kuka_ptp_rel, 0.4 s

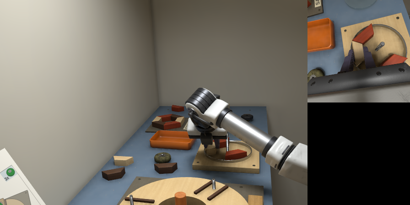R joints -95 70 70 106 70 96 56, 619 226 46, 20 -58 -79, -94 -34 1, 25. Torso joints 573. Camera 163 1063 467, 60 -75 -27, -79 -60 -9

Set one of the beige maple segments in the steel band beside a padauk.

PTP_REL {A1 0.11, A2 0.37, A3 -0.43, A4 0.11, A5 -0.26, A6 0.02, A7 -0.26}
GRIP(35.8)
